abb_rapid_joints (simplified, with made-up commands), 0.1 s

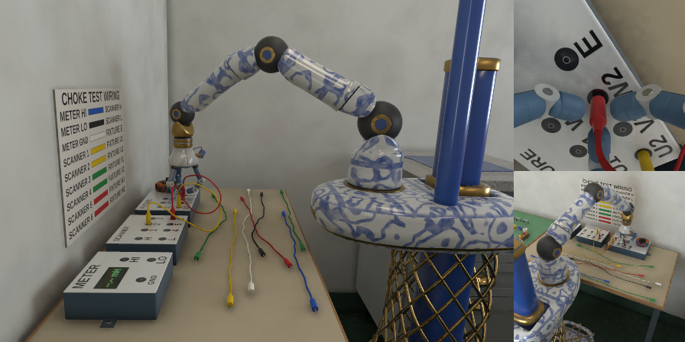R joints 15 54 -7 74 6 52 -138, 601 -184 875, 0 -1 -100, -44 90 -1, 21, tips 0 -20 131, 16 9 132, -15 8 132. Torso joints 569. Base. Camera 413 1010 1210, -3 -98 -21, -100 3 3
MoveAbsJ [14.7,54.1,-6.7,74.3,6.2,51.7,-138.4], v10, fine, tool0;
g_MoveTo 20.8;
Set_thumb [0.0,-20.0,131.5];
Set_index [15.7,8.6,131.9];
Set_middle [-15.1,8.5,131.9];
Set_torso [568.7];
Set_base [0.0,0.0,0.0];

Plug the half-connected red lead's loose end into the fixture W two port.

g_MoveTo 25.9;
Set_thumb [0.0,-20.4,132.2];
Set_index [17.7,9.5,132.2];
Set_middle [-17.4,9.9,132.2];
Set_base [0.1,0.0,0.0];
